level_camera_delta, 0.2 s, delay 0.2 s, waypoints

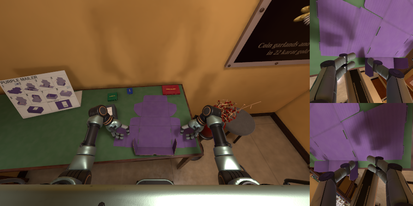R 194 732 293, -44 88 -17, 88 39 -27, 28, tips 0 -23 145, 12 21 146, -12 23 147. L -194 732 295, 45 88 -17, 88 -40 26, 28, tips 0 23 145, 12 -21 146, -12 -22 146. Base. Head 0 53. Camera 817, 0 80 60, 100 0 0

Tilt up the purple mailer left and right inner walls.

R584510506532484512501t500500500i500500500m500499500 L416510507532516488501t500500500i500499500m500500500 B500500500 E499500
